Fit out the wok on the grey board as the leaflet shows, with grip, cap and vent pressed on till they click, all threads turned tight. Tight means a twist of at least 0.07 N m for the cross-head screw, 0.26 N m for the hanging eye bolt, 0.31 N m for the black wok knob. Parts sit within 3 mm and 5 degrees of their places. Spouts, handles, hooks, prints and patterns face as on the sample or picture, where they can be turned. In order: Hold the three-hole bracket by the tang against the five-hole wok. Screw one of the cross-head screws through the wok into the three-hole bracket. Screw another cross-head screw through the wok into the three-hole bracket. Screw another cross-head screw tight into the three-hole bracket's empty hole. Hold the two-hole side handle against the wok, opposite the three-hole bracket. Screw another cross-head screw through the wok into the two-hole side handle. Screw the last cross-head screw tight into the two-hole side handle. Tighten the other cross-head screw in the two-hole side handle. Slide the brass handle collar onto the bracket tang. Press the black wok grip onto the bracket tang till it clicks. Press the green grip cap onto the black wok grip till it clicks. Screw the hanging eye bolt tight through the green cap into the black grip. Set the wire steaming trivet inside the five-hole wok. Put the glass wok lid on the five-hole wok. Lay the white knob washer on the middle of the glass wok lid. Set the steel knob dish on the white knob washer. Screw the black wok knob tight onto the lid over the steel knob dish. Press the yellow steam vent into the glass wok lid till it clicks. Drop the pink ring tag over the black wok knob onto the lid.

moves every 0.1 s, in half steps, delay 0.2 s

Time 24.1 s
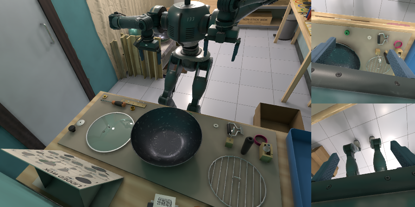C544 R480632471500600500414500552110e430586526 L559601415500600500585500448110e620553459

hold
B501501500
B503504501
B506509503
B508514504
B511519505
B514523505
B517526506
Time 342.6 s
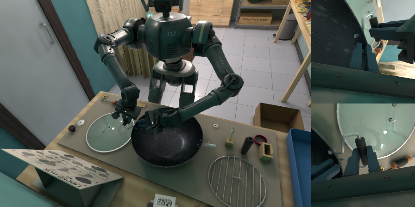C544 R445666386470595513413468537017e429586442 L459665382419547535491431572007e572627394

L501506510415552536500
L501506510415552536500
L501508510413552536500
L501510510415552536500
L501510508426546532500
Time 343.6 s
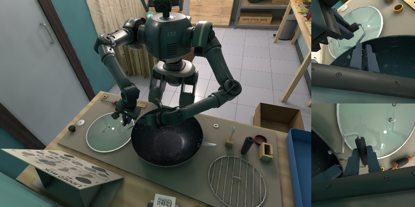C544 R445666386470595513413468538017e429586442 L461665385419547535558564551008e573636398

hold
hold
L495504507500502498507
hold
hold
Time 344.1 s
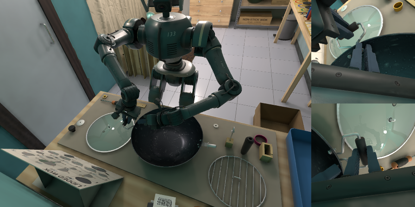C544 R445666386470595513413468538017e429586442 L461665384419547534558565549007e573637399

hold
L497508508504498498500
L497506506527492489500
L498504504553482478500e483490492
L496502504576472471500
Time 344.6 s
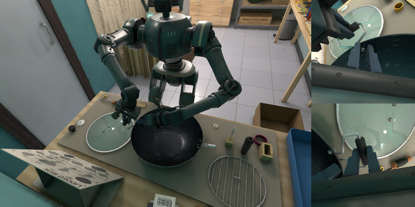C544 R445666387470595513413468537017e429586442 L461665384419547534558563552014e573636398

L494496501588462468500
L492494497593456467500
L493494495593452467500
L495498493590448468500e512492497
L497500494588446468500
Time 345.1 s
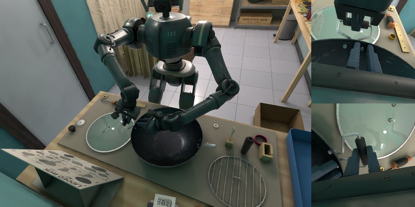C544 R445665386470595513413468538017e429586442 L460665384419540543544493590014e570635397

L497500494585446462500
L499502494584446455500
L501504494582448453500
L504506496582448453500
L504506496580448453500
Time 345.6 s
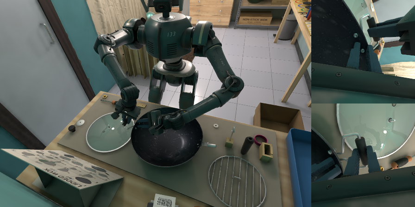C544 R445665386470595513413468538017e429586442 L459665382414539532487422561014e574630396

L504504496580448451500e488430482
L504504498582448451500
L504504498582448453500
L504504500582448453500
L506502503582450453500e465444492
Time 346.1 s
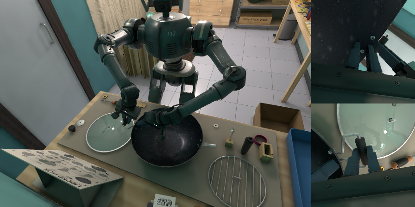C544 R445665386470595513413468538017e429586442 L460667382420554528441423478014e572614391

L506502503582450453500
L504500502582448453500
L504500504582448453500
L504500504580450453500
L501500506582450453500
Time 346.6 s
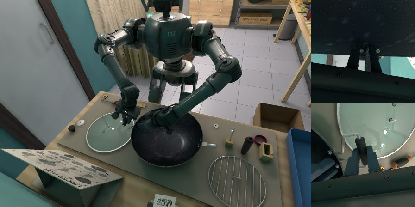C544 R445666386470595513413468538017e429586442 L461667382430561537448493415014e562601389

L499496506580450453500
L499498506569456460500e482510500
L500498504556466468500
L502500502534480482500
hold
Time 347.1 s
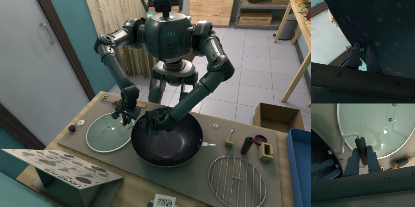C544 R445666386471595513413468538017e429586442 L461667384435557551497565424014e554599389

hold
L500500500
L500500500500500500496
L502500502
L503502506500500500497
hold
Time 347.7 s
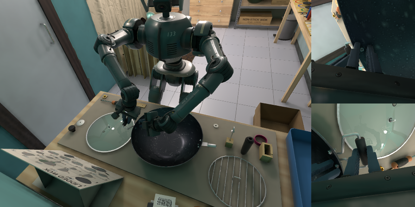C544 R445666386471595513413468538017e429586442 L461667384435555553505572431011e553600389

L502502502496502502497
L502504500477514511500
L502504500455528525500
L500506498435542537500
L500506498424550543500
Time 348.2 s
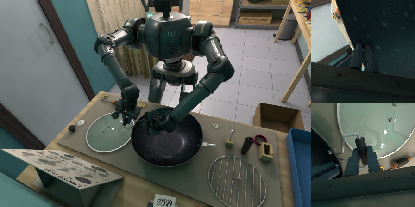C544 R445666386470595513413468537017e429586442 L462667385435556551500567426007e555600389

L498504498420552545500
L498504498418552547500
L498504498418554547500
L496502498418554547500
L496502498418554547500
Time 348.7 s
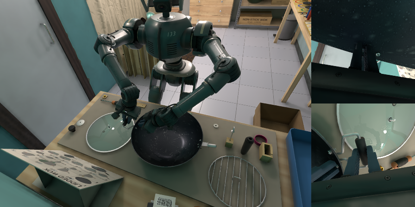C544 R445666386470595513413468537017e429586442 L461667383431562538451499413007e562602389

L496502500418552549500
L496500502418552549500
L496500502418554547500
L496500504418554547500
L495498505418552547500
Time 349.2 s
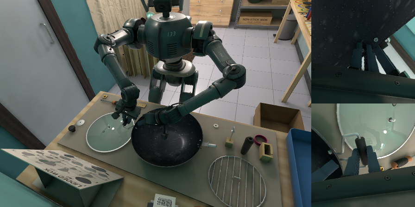C544 R445666386470595513413468537017e429586442 L460666382420554527440425473007e572613391

L495498505418552547500
L495498507418554549500
L497498508418554549500
L497500510420554549500
L499500510420554549500e479538512
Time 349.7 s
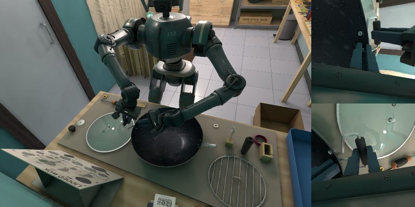C544 R445665386470594513413467537017e429586442 L460665382414540530483420558007e575629396

L499500510418554549500e475530509
L499500510418554549500
L501502510420554549500
L501504510420554547500
L501504510418554547500
